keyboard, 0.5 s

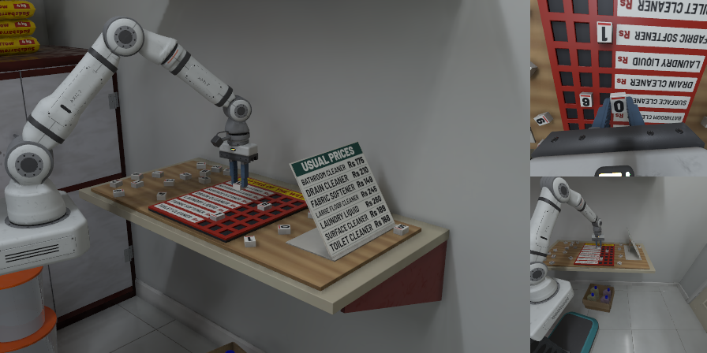R -84 541 1603, 0 100 1, -81 0 59, 27. Base. Camera 1501, 0 31 95, 100 1 0

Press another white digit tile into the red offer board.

> d59 f22 s84 e6 x9
